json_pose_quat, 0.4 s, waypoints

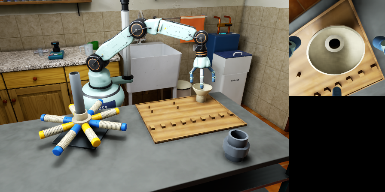R 421 524 127, 12 6 -99, 90 42 14, 125, tips 0 -70 147, 61 35 147, -62 36 147. Base. Camera 1371 -152 594, -85 29 -44, 33 94 -2
{"arm": {"position": [0.421, 0.524, 0.127], "rotation": [0.037, 0.536, 0.842, 0.057], "gripper": 0.125, "thumb": [0.000, -0.070, 0.147], "index": [0.061, 0.035, 0.147], "middle": [-0.062, 0.036, 0.147]}, "base": [0.000, 0.000, 0.000]}

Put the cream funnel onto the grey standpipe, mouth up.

{"arm": {"position": [0.426, 0.526, 0.097], "rotation": [0.033, 0.532, 0.844, 0.059], "thumb": [0.000, -0.071, 0.147]}}
